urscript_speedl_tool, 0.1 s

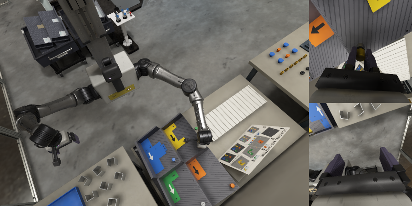R -497 814 192, 0 100 0, -88 0 -48, 94. L 214 1205 276, 1 100 0, 19 0 98, 23. Base. Camera 1385, -7 89 44, 100 8 0

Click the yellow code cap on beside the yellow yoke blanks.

speedl(in_tool([0.000, 0.000, 0.000, 0.00, 0.00, 0.00]), a=5) # right
rq_move(0) # right
speedl(in_tool([0.004, -0.005, 0.011, 0.01, 0.07, 0.08]), a=5) # left
rq_move(255) # left
set_base([0.000, 0.000, 0.00])
